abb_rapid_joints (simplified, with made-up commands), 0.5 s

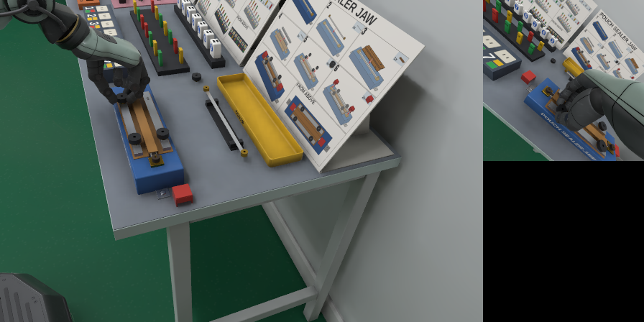R joints -3 -5 103 -2 -61 3, 548 35 876, 0 0 -100, 100 0 0, 14, tips 20 40 148, 31 73 149, 8 74 149, -13 52 68. Torso joints 791. Base. Camera 375 -690 1361, 42 60 -68, 86 -51 7
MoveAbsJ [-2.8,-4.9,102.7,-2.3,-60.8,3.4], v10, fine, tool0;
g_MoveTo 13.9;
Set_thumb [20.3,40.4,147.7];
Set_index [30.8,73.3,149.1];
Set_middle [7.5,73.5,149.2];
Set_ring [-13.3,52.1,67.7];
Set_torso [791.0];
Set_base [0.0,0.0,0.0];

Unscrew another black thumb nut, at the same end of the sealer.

MoveAbsJ [6.8,-0.8,98.4,22.7,-68.2,-39.3], v200, fine, tool0;
g_MoveTo 0.0;
Set_thumb [19.2,57.1,141.8];
Set_index [29.3,65.1,146.1];
Set_middle [7.7,65.6,146.3];
Set_ring [-13.3,51.5,67.5];
Set_base [-0.2,0.0,0.0];
